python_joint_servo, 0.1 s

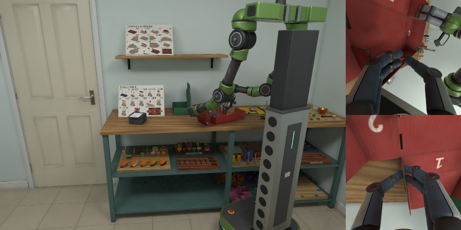R joints -18 15 76 -38 -88 -66, 600 -127 945, 30 10 -95, -1 100 10, 0, tips 0 -7 144, 12 7 146, -12 7 146. L joints 10 14 51 97 -105 64, 492 60 973, 1 -89 -46, -5 -46 89, 4, tips 0 11 146, 12 -10 146, -12 -10 147. Torso joints 807. Base. Camera -1032 1237 1542, 85 -43 -30, -45 -89 -1
right.servo_j([-0.307, 0.256, 1.333, -0.659, -1.530, -1.144])
right.gripper.move(0.000)
right.move_thumb(0.000, -0.007, 0.144)
right.move_index(0.012, 0.007, 0.146)
right.move_middle(-0.012, 0.007, 0.146)
left.servo_j([0.168, 0.242, 0.885, 1.692, -1.837, 1.117])
left.gripper.move(0.004)
left.move_thumb(0.000, 0.011, 0.146)
left.move_index(0.012, -0.010, 0.146)
left.move_middle(-0.012, -0.010, 0.147)
torso.move(0.807)
base.move(0.000, 0.000, 0.000)

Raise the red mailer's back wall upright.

right.servo_j([-0.347, 0.118, 1.464, -0.740, -1.408, -0.990])
right.move_thumb(0.000, 0.019, 0.128)
right.move_index(0.012, -0.016, 0.134)
right.move_middle(-0.012, -0.013, 0.135)
left.servo_j([0.169, 0.269, 0.801, 1.698, -1.860, 1.062])
left.gripper.move(0.018)
left.move_thumb(0.000, 0.011, 0.145)
left.move_middle(-0.012, -0.040, 0.151)
torso.move(0.805)
